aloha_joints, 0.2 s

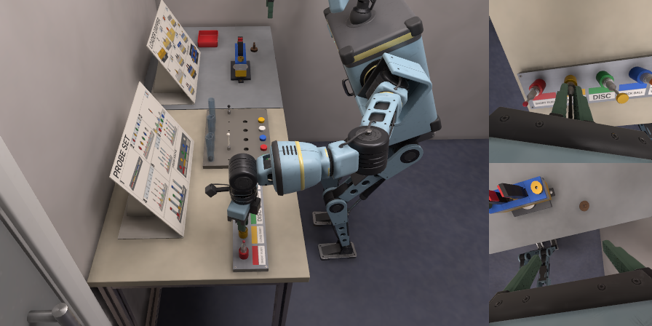R joints 24 110 19 113 115 -95 28, 380 -441 218, 0 0 -100, 0 -100 0, 110. L joints 136 69 -118 69 -80 83 158, 510 592 53, 0 0 -100, -35 -94 0, 12. Torso joints 404. Base. Camera 516 1237 935, -1 -71 -70, -100 2 0
[2.366, 1.201, -2.052, 1.212, -1.403, 1.448, 2.760, 0.11, 0.420, 1.928, 0.326, 1.973, 2.006, -1.665, 0.493, 1.00, 0.404, 0.000, 0.000, 0.000]

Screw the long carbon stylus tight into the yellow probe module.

[2.363, 1.202, -2.049, 1.211, -1.404, 1.449, 2.864, 0.00, 0.419, 1.928, 0.326, 1.973, 2.006, -1.665, 0.493, 1.00, 0.404, 0.000, 0.000, 0.000]
